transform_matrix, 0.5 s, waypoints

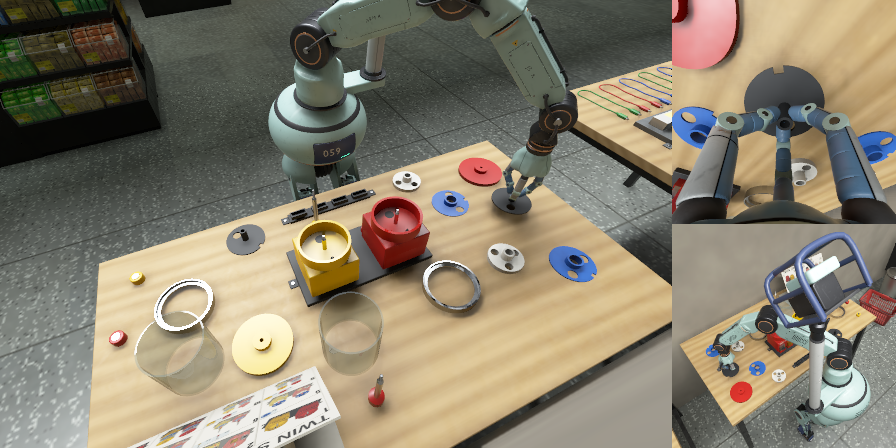R 454 389 60, 0 0 -100, 100 9 0, 11, tips 0 -13 146, 12 7 146, -11 6 146. Base. Camera 877 -322 718, -61 24 -76, 39 92 -3
matrix: -0.092 0.996 0.001 0.454 0.996 0.092 0.003 0.389 0.002 0.001 -1.000 0.060; gripper: 0.011; thumb: 0.000 -0.013 0.146; index: 0.012 0.007 0.146; middle: -0.011 0.006 0.146
base: 0.000 0.000 0.000

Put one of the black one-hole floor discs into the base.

matrix: 0.505 0.863 -0.005 0.448 0.863 -0.505 -0.004 0.291 -0.006 -0.002 -1.000 0.125; gripper: 0.000; thumb: 0.000 0.000 0.138; index: -0.006 -0.004 0.134; middle: 0.007 -0.002 0.135
